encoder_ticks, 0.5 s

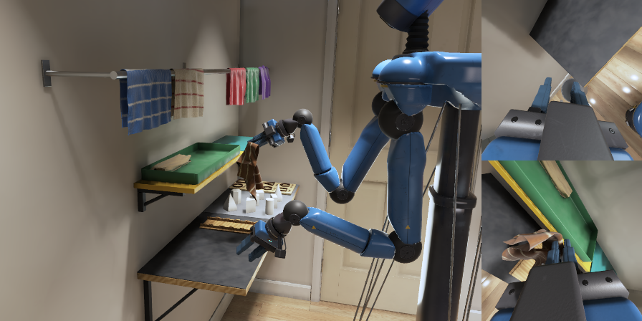R joints -6 17 139 -6 -96 -61, 577 -187 1160, 87 -2 -49, 44 -45 78, 11. L joints 6 -13 123 12 -68 -72, 499 215 887, 69 -12 -71, -68 -44 -58, 40. Torso joints 667. Base. Camera 213 1439 1468, 24 -95 -22, -97 -25 2
1979,2245,3628,1978,956,1354,11,2113,1905,3451,2183,1276,1224,40,667,0,0,2048

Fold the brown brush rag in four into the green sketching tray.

1882,2239,3592,1891,955,1572,0,2010,1842,3480,2092,1384,1500,43,667,0,0,2048
